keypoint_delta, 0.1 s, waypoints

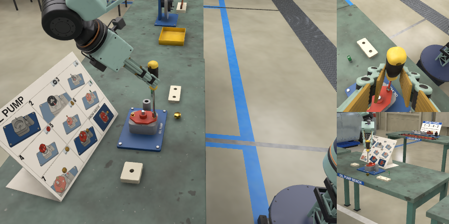R -56 451 729, 53 74 41, 62 -1 -78, 32. Camera 691, 1 63 78, 100 -2 0

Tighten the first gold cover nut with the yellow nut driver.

R488500526536501463504503458
